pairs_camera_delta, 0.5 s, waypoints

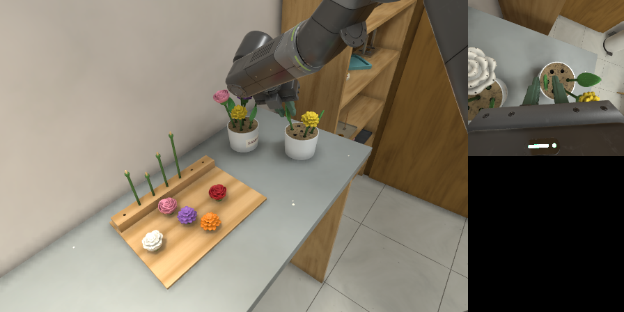R 149 -124 784, 46 44 78, 87 -2 -50, 22. Camera 541, -6 -77 -63

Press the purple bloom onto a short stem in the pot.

position x=-44 y=+1 z=-50 rotation rx=-3.5 ry=-3.5 rz=-1.5
